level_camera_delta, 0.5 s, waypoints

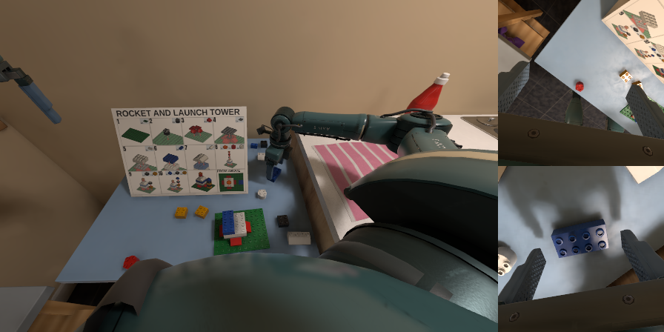R 101 465 441, 0 100 0, 54 0 84, 86. L -445 169 274, -1 100 0, 87 1 50, 110. Base. Head -30 46. Camera 1309, 0 72 70, 100 0 0

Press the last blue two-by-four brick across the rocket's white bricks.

R500524499500500500490 L500500500500500500500 B500500500 E499500
